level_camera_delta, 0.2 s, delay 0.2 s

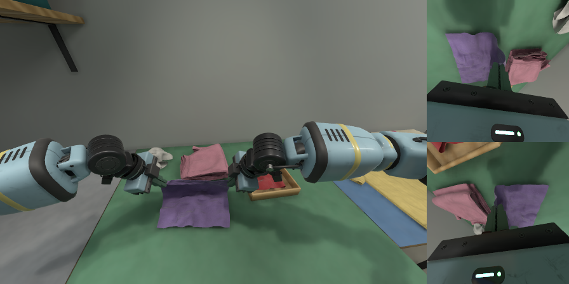R 60 394 327, -32 89 32, 2 34 -94, 2. L -174 391 321, 33 88 33, -2 -35 94, 2. Base. Head -6 34. Camera 502, 0 57 82, 100 0 0

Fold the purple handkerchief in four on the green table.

R496521471512502500498 L499519478513504500499
